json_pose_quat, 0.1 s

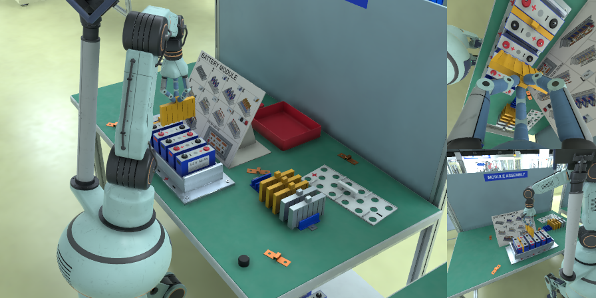R 259 276 253, 2 -1 -100, 100 1 2, 9, tips 0 -12 144, 12 6 145, -11 5 145. Base. Camera -502 -1191 1153, 45 70 -56, 84 -54 0
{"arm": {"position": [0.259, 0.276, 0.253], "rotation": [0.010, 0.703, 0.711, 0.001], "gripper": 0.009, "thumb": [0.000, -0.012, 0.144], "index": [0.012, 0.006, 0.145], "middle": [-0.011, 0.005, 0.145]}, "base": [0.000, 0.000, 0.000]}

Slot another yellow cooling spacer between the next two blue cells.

{"arm": {"position": [0.243, 0.310, 0.237], "rotation": [0.005, 0.703, 0.711, 0.002], "gripper": 0.000, "thumb": [0.000, -0.005, 0.141], "index": [-0.001, 0.000, 0.138], "middle": [0.003, 0.000, 0.138]}}
